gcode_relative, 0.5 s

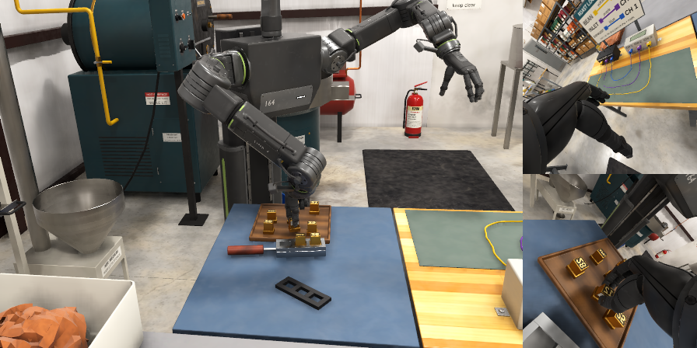R 436 -208 41, 0 0 -100, -91 42 0, 13, tips 12 24 104, 20 50 106, 6 50 105, -8 33 51, -17 33 46. L 503 306 289, 0 0 -100, -100 0 0, 81, tips 13 10 103, 18 -89 104, 3 -89 105, -11 -90 102, -24 -88 86. Base. Camera 1324 -850 598, -79 49 -37, 54 84 -4

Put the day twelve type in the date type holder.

T1 G91 G1 X9.0 Y-9.7 Z35.3 A-1.4 B-0.7 C-19.0 S0.4
T1 M100 (ring) 0.2 0.3 -2.2
T1 M100 (little) -0.5 1.1 -2.1
